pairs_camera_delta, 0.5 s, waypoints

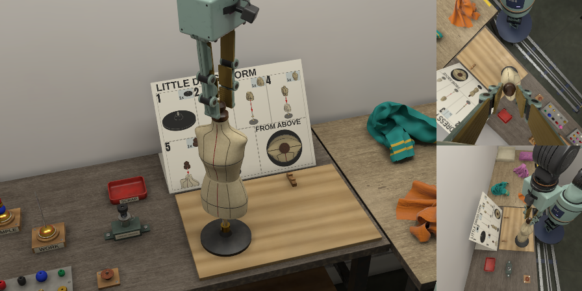R 3 -91 1159, 5 81 59, -60 49 -63, 37. Camera 1009, -4 -81 -59

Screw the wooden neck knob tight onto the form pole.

position x=+0 y=+0 z=+0 rotation rx=-2.0 ry=-37.0 rz=-26.9
